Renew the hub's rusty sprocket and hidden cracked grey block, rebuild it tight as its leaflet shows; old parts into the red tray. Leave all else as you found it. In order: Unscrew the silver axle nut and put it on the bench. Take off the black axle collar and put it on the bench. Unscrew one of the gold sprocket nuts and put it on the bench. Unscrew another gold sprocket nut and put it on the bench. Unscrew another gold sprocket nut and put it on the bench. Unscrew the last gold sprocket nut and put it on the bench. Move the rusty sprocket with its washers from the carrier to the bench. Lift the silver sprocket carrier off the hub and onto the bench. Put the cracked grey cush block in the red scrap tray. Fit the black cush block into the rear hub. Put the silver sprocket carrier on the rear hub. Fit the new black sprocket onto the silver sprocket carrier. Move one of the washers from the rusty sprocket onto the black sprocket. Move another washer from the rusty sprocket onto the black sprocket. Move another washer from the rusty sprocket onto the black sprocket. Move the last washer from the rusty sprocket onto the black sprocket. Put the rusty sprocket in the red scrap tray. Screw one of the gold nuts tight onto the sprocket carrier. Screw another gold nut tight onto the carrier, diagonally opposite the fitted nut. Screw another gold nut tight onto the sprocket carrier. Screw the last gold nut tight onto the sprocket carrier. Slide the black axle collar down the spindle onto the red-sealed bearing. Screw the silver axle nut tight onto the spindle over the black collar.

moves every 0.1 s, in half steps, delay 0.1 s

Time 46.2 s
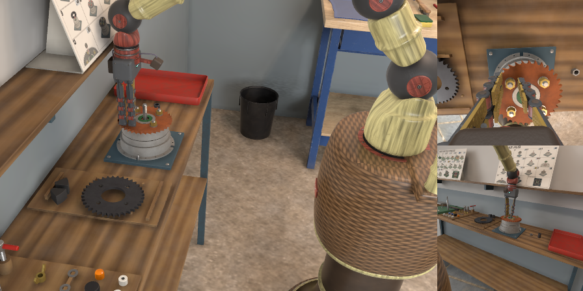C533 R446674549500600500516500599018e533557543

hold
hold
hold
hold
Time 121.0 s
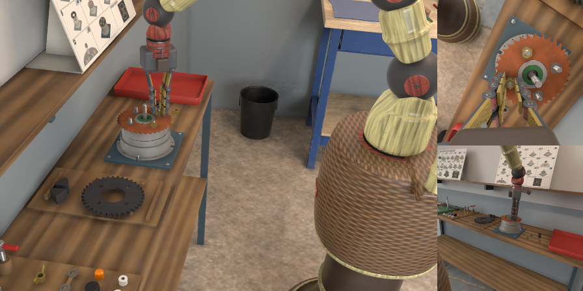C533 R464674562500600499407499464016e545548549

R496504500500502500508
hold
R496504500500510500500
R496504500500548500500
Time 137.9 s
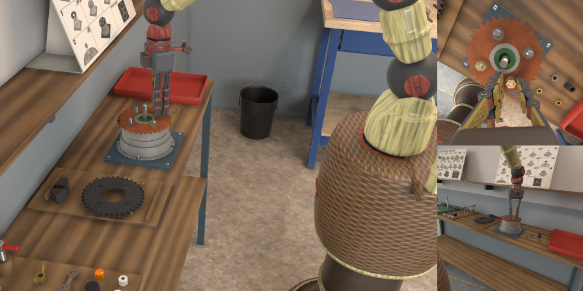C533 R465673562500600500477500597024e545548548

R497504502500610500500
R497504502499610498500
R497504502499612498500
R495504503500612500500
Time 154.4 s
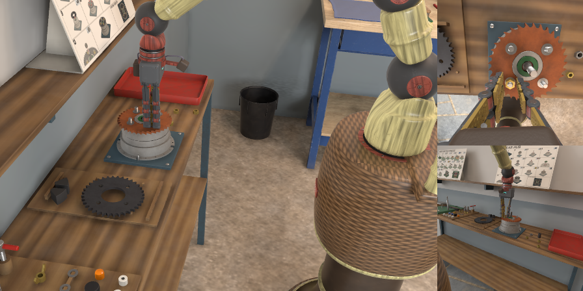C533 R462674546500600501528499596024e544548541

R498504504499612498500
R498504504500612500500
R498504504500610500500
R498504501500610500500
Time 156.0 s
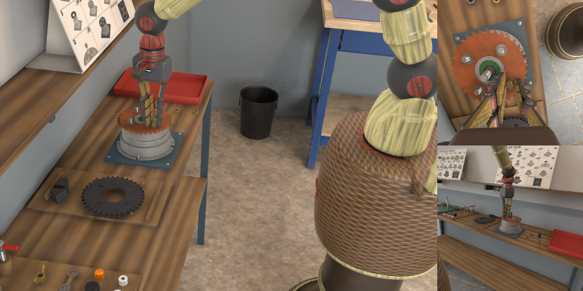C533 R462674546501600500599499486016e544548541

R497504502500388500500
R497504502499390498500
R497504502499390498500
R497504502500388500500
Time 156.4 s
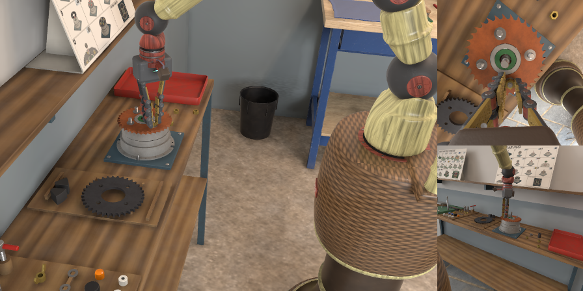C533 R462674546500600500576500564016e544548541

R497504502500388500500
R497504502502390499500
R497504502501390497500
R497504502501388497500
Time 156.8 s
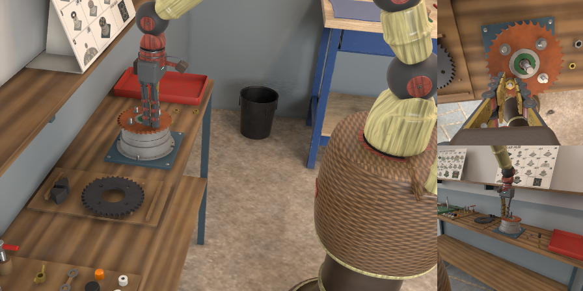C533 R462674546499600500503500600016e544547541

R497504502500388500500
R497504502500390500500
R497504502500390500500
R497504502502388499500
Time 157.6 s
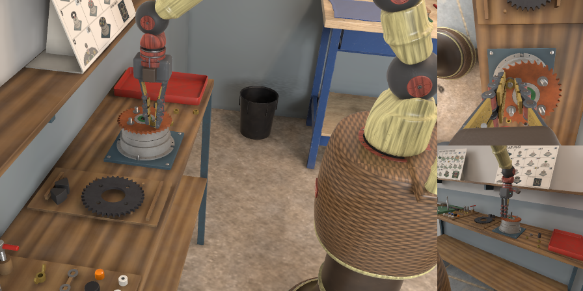C533 R462674546500600499401500483016e544547541

R498504504500434500500
hold
hold
hold
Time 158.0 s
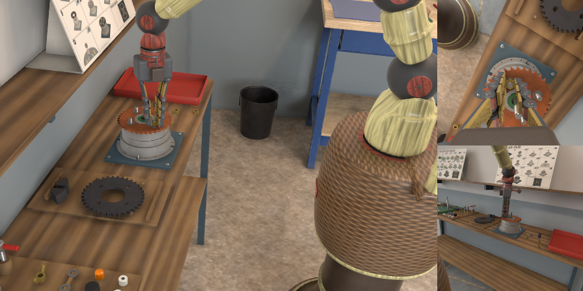C533 R462674546500600499407499464016e544547541

R495504503500500500510
R495504503500500500508
hold
R495504503500510500500
R497504502500548500500
R497504502502588499500
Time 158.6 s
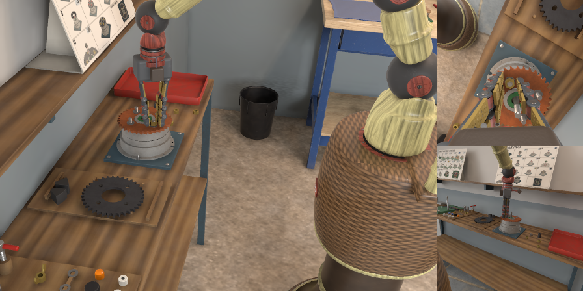C533 R462674546499600499402499479024e544547541

R497504502502606499500
R495504503500610500500
R495504503499612498500
R495504503499612498500
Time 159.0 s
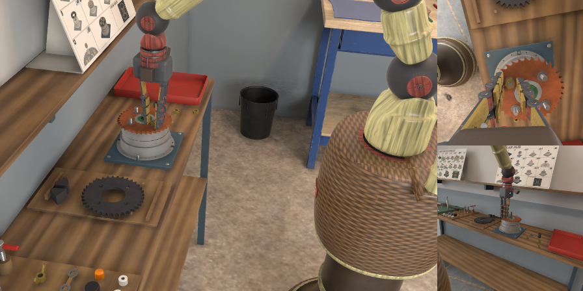C533 R462674546499600500418500557024e544547541

R495504503500610500500
R497504502500610500500
R498504504500612500500
R496504505499612498500
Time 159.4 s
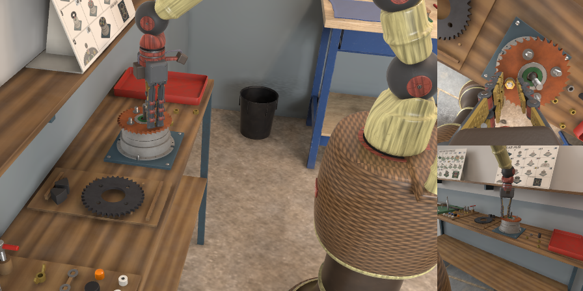C533 R462674546499600500477500597024e544547541

R496504505499610498500
R498504504500610500500
R499504503500612500500
R498504501500612500500
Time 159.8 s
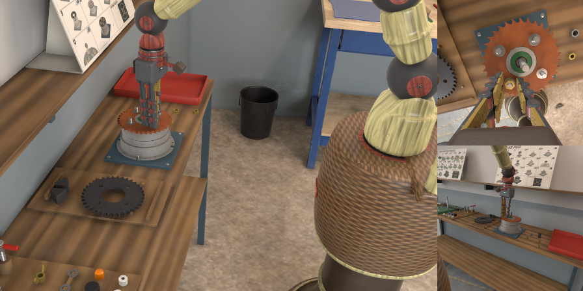C533 R462674546500600501557500582024e544547541

R497504502500610500500
R498504504499610498500
R498504504499612498500
R497504502500612500500
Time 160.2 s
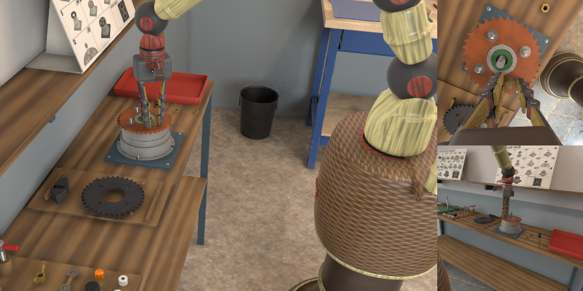C533 R462674546501600500600499502024e544548541

R497504502500610500500
R498504501500602500487
R497504502500564500500
R497504502500524500500
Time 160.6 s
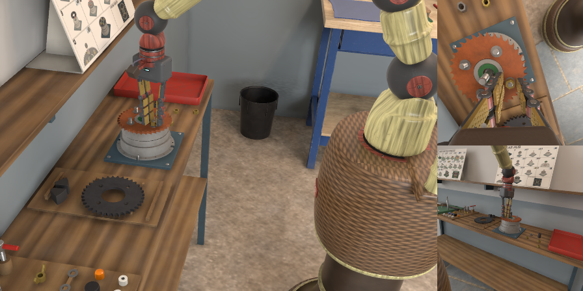C533 R462674546501600500580499440024e544548541

hold
R497504502499492498500
R495504503499454498500
R495504503500412500500
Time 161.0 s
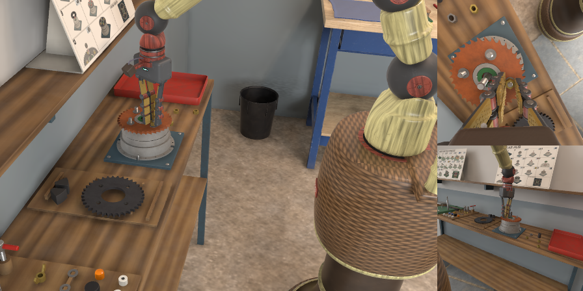C533 R462674546501600500581499442017e544548541

R495504503500392500494
R495504503500388500500
R495504503500388500500
R495504503500390500500
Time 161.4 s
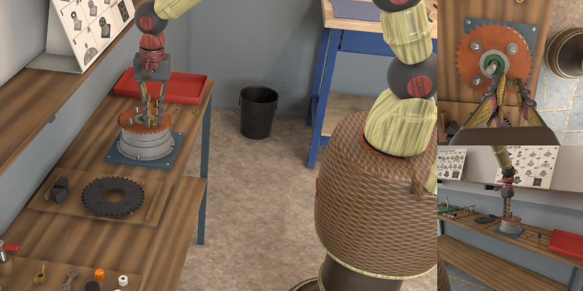C533 R462674546500600500598500518016e544548541

R495504503500390500500
R495504503500390500500
R497504502500388500500
R497504502500388500500
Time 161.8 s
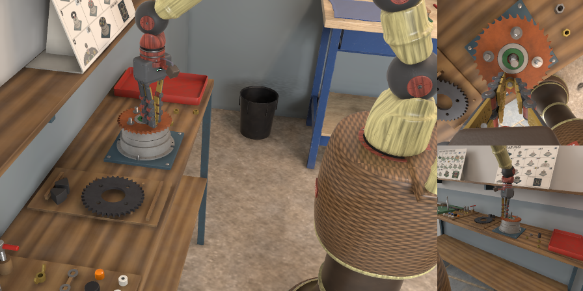C533 R462674546500600500553500585016e544547541

R497504502502390499500
R497504502502390499500
R497504502500388500500
R497504502500388500500
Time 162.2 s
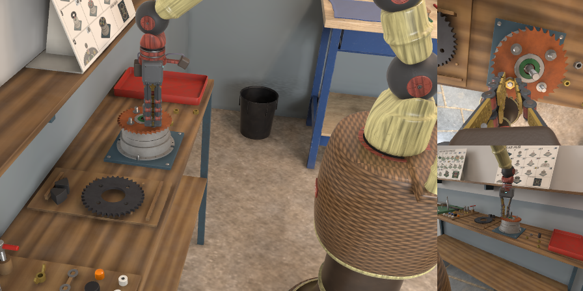C533 R462673546499600500462500593016e544547541

R497504502502390499500
R497504502502390499500
R497504502502388499500
R497504502500388500500
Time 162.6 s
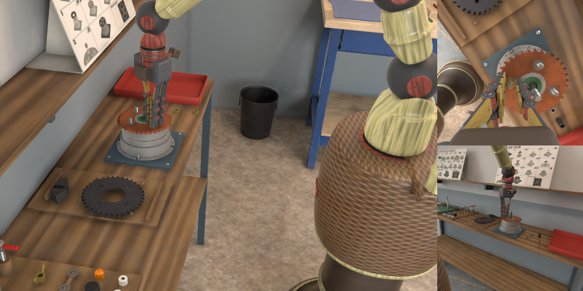C533 R462673546499600499410500544016e544547541

R497504502500388500500
R498504504500396500500
R497504502500436500500
R497504502500478500500
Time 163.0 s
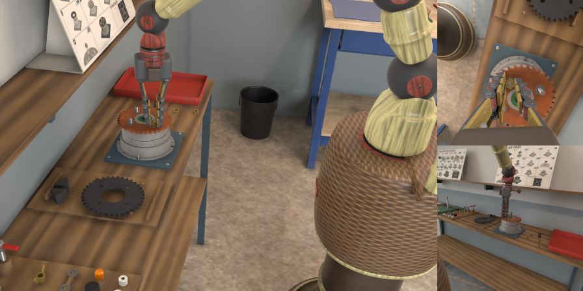C533 R462673546500600499405499468016e544547541

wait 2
R497504502500500500510
R497504502500500500508
hold
R497504502500508500500
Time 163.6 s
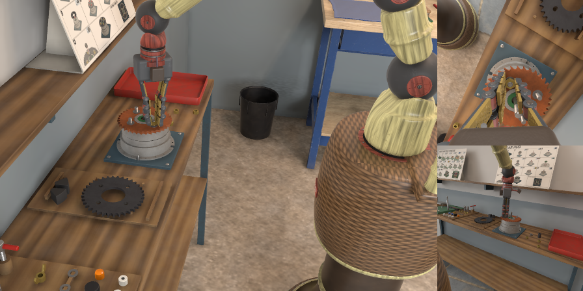C533 R462673546500600499407499464017e544547541

R497504502500548500500
R495504503500588500500
R495504503499606498500
R495506503499610498500
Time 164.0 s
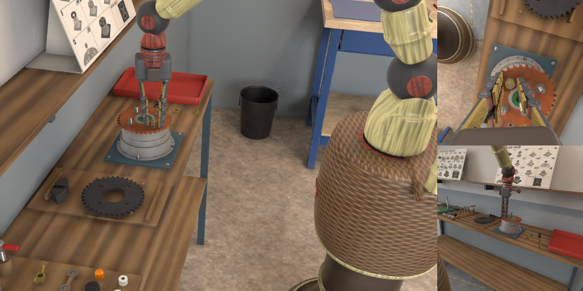C533 R462673546499600499402499518024e544547541

R496506505499612498500
R495504503500612500500
R495502503500612500500
R497504502499610498500
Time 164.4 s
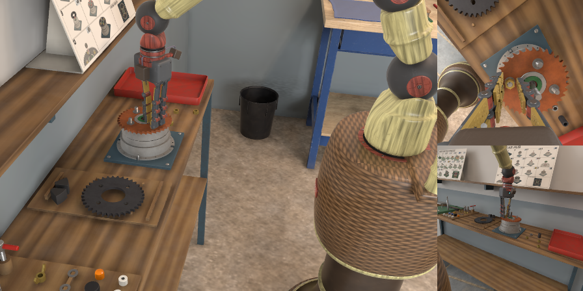C533 R462673546499600500440499580024e544547541

R498504504499610498500
R496504505499612498500
R496504505500612500500
R498504504500610500500
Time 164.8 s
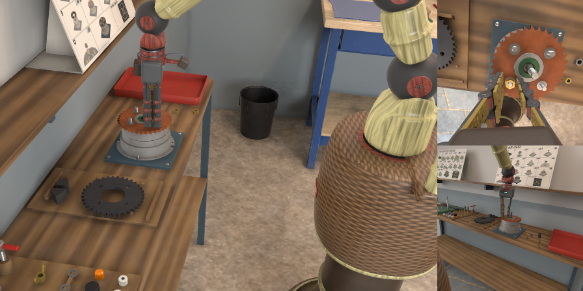C533 R462673546500600500519500598024e544547541

R497504502499610498500
R497504502499612498500
R498504504499612498500
R498504504500610500500
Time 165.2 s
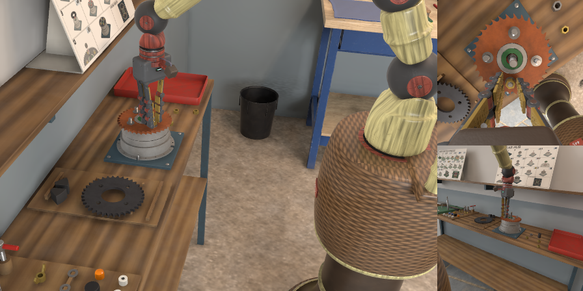C533 R462673546500600500591500542024e544548541

R498504504500610500500
R498504501499610498500
R498504501499612498500
R497504502500604500487
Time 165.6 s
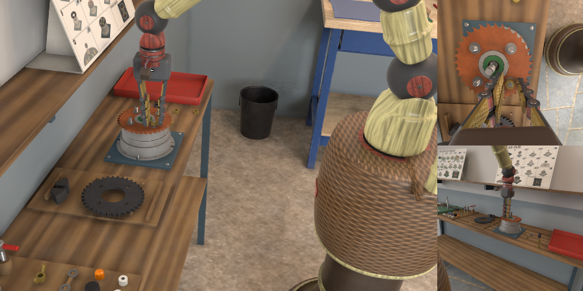C533 R462673546501600500592499461024e544548541

R497504502500564500500
R497504502500522500500
hold
R497504502499492498500
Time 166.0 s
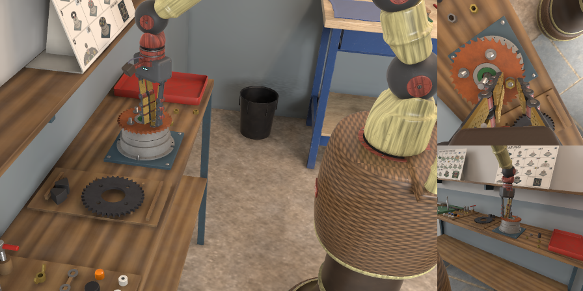C533 R462673546500600500577499437020e544547541

R497504502500454500500
R495504503500412500500
R495504503500392500493
R495504503502390499504
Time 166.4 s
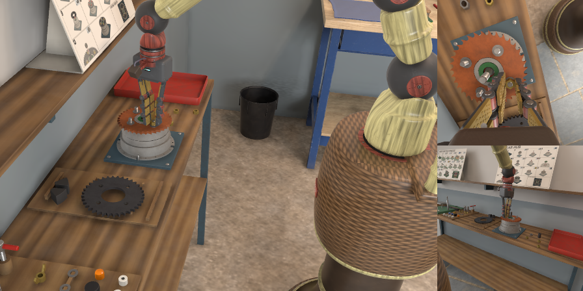C533 R462673546500600500597500476016e544547541

R495504503502390499500
R495504503499388498500
R495504503499388498500
R495504503500390500500
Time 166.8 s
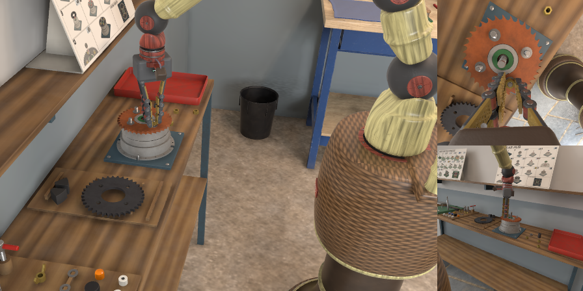C533 R462673546500600500576500565016e544547541

R497504502500390500500
R497504502500390500500
R497504502500388500500
R497504502500388500500
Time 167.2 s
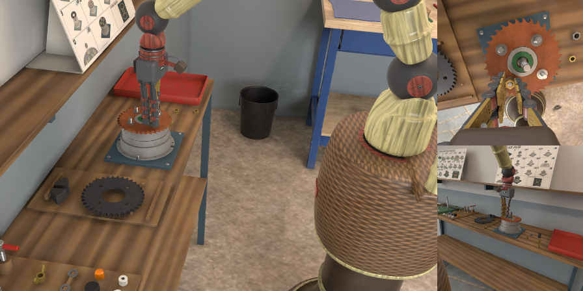C533 R462673546499600500503500600016e544547541

R497504502502390499500
R497504502502390499500
R497504502500388500500
R497504502500388500500
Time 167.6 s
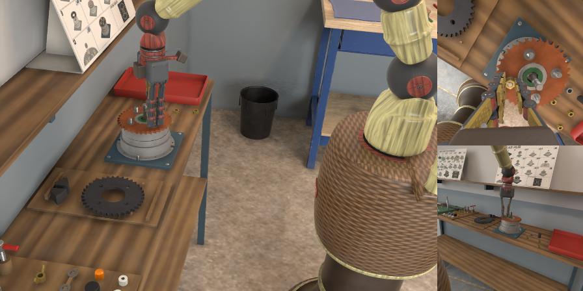C533 R462673546499600500436500577016e544547541

R497504502500390500500
R497504502502390499500
R497504502500388500500
R497504502500396500500
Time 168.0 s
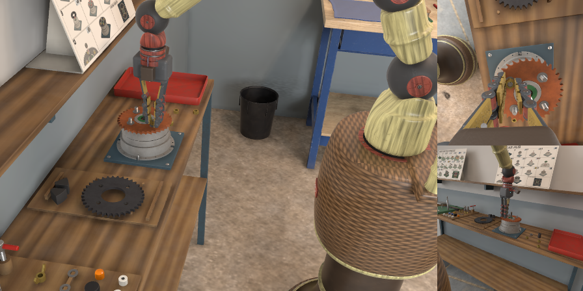C533 R462673546500600499400500493016e544547541

R497504502500436500500
R497504502500476500500
R497504502500496500500
hold
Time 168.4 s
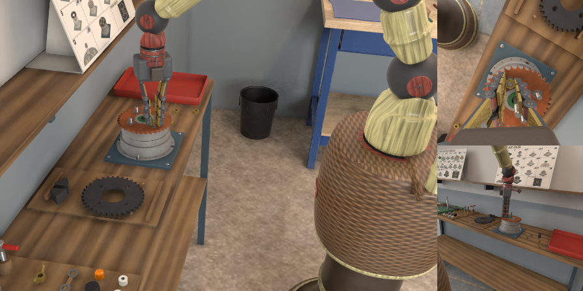C533 R462673546500600499407500464016e544547541

R497504502500502500510
R497504502500500500508
hold
hold
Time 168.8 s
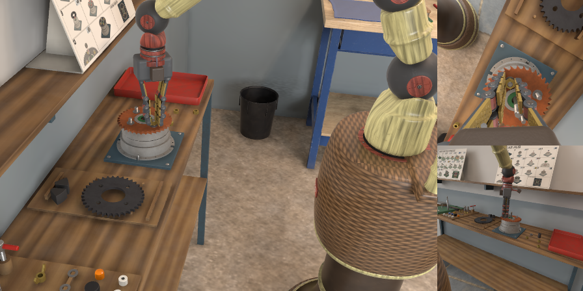C533 R462673546500600499407499464022e544547541

R498504504500510500500
R498504504500548500500
R497504502499588498500
R497504502499606498500
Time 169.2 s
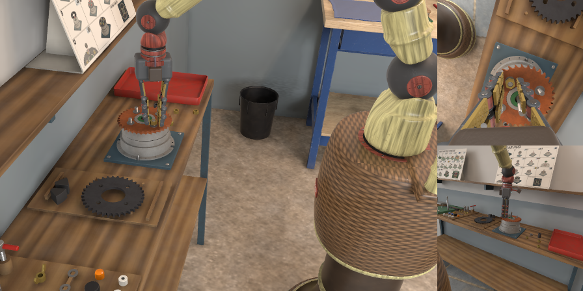C533 R462673546499600499400499498024e544547541

R495504503500610500500
R495504503500612500500
R497504502499612498500
R498504504499610498500
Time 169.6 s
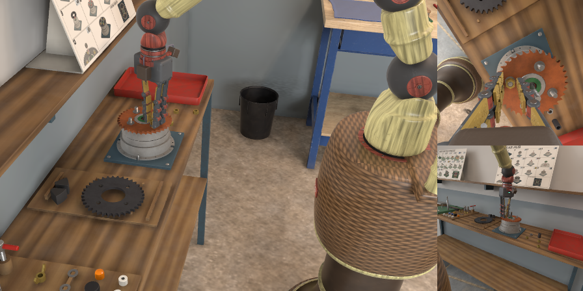C533 R462673546499600500432500573024e544547541

R498504504500610500500
R497504502500612500500
R497504502499612498500
R495506503499610498500
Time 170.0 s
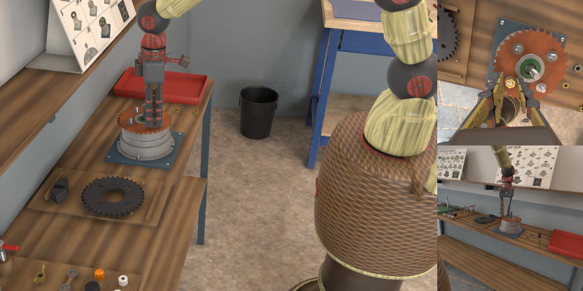C533 R462673546499600500509500600024e544547541

R496506505499610498500
R497504502500612500500
R497502502500612500500
R497502502500610500500
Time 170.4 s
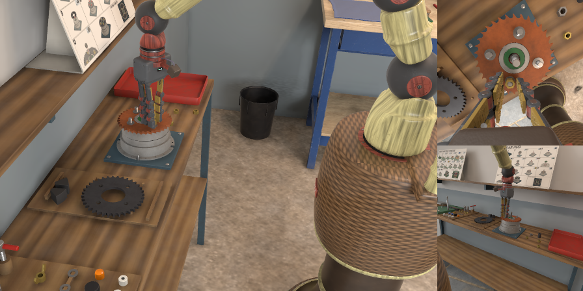C533 R462673546500600500580500560024e544547541

R498504504499610498500
R497504502499610498500
R497504502500612500500
R497504502500612500500
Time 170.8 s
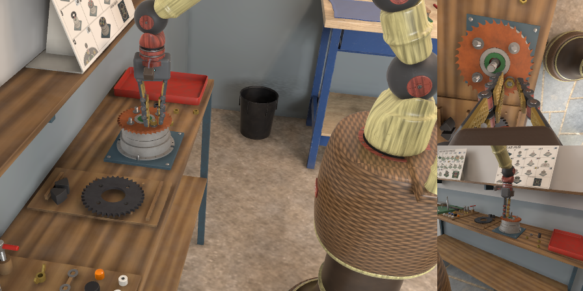C533 R462673546501600500598499481024e544547541

R497504502500604500487
R495504503500564500500
hold
hold
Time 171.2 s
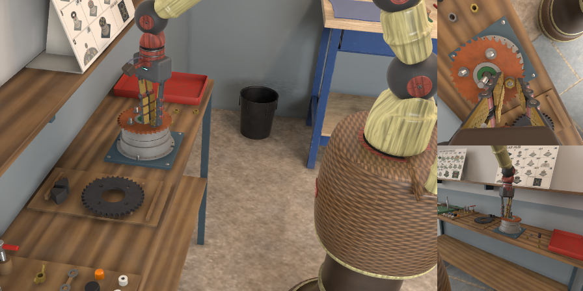C533 R462673546500600500578500437017e544547541

R497504502499494498500
R497504502499454498500
R497504502500412500500
R497504502500392500493
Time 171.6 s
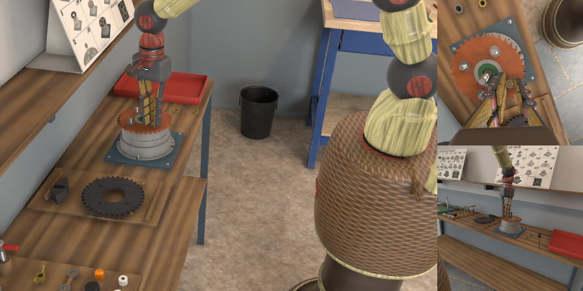C533 R462673546500600500597500476017e544547541

R498504504500390500504
R498504504500390500500
R498504504499388498500
R497504502501388497500
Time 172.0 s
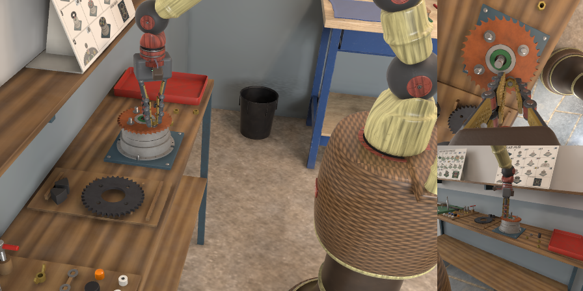C533 R462673546500600500588500547016e544547541

R497504502502390499500
R497504502500390500500
R497504502499388498500
R497504502500388500500
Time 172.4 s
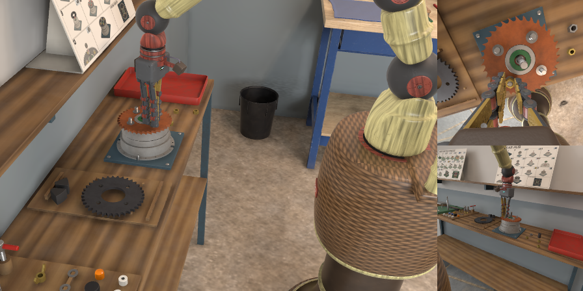C533 R462673546500600500524500597016e544547541

R497506502500390500500
R497506502502390499500
R498506504502388499500
R497506502500388500500
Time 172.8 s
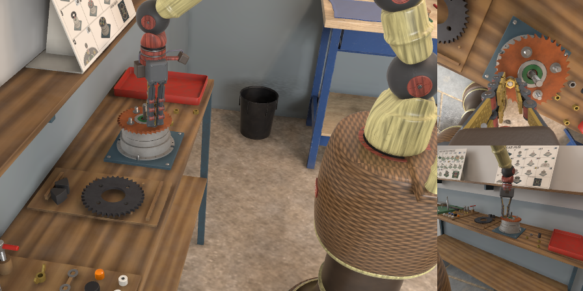C533 R462673546499600500444499583016e545547541

R498506504499390498500
R498506504499390498500
R497506502500390500500
R497506502500388500500
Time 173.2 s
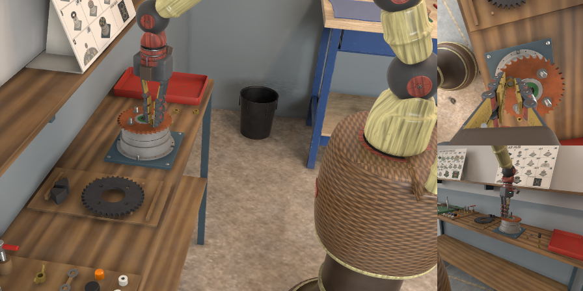C533 R462673546499600499401500514016e544547541

R497504502500396500500
R497502502500436500500
R497498502500478500500
hold
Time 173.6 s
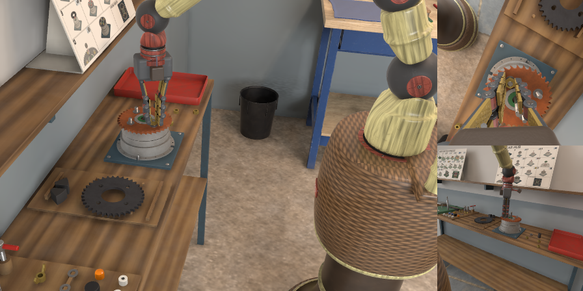C533 R462673546500600499406499465016e545547541

hold
hold
R495496503
R495486503
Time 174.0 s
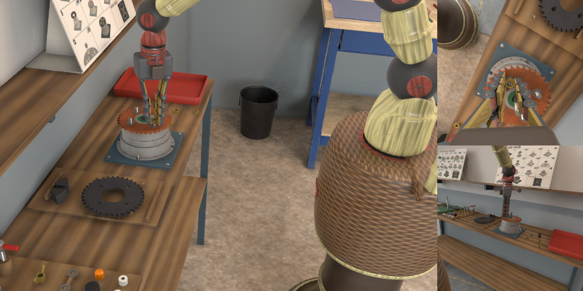C533 R462672546500600499406499465016e545546541

R499474505500502500500
R502470511500510500500
R510476524499534498500
R519492540501558497500
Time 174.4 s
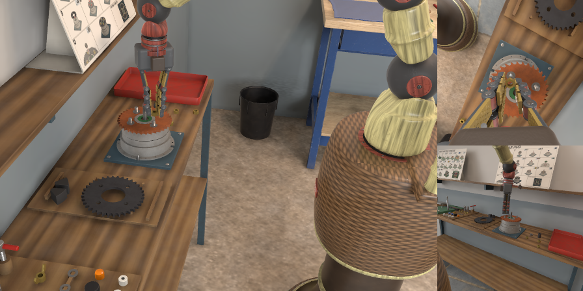C533 R464665549499600499402499482016e548543542

R530508557501580497500
R535518565499596498500
R537524569500602500500
R537530569502602499500
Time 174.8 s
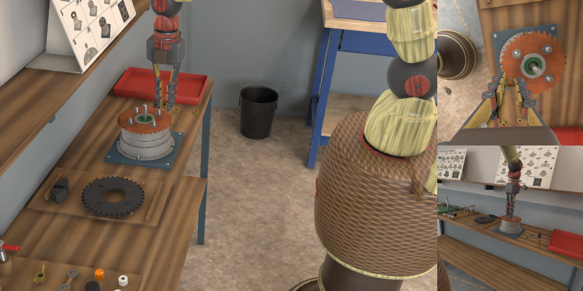C533 R472667561499600499410499543016e552542547

R537542569501602497500
R537554569501602497500
R537568569502602499500
R536578567502600499500
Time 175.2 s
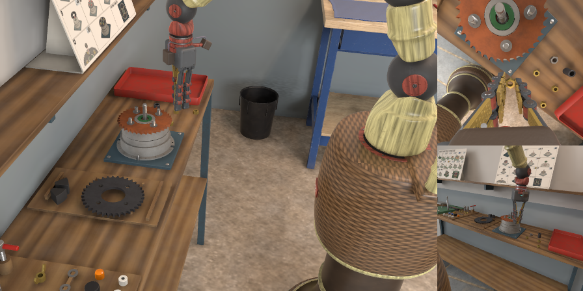C533 R481678576499600500465500594016e552545555

R531580556500586500500
R521574543500566500500
R513564525502538499500
R502552511502516499500
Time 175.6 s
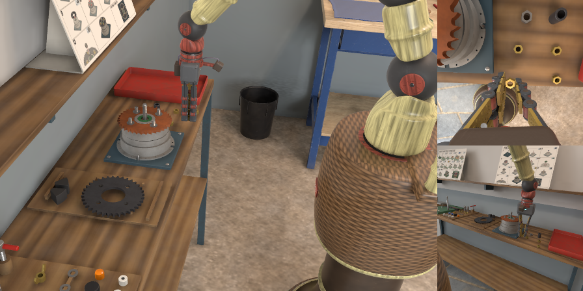C533 R487693585500600500514500599016e549552562

R498540504
R497530502
R497520502
R498512504
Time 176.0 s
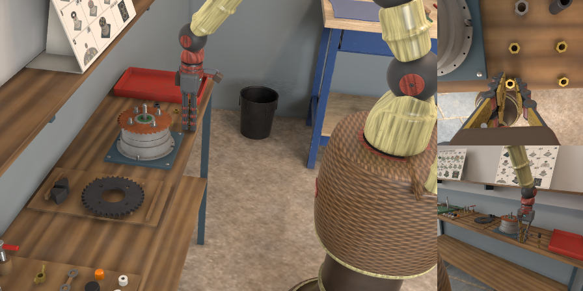C533 R487699585500600500516500599017e547556563

hold
hold
R498504504
hold
hold
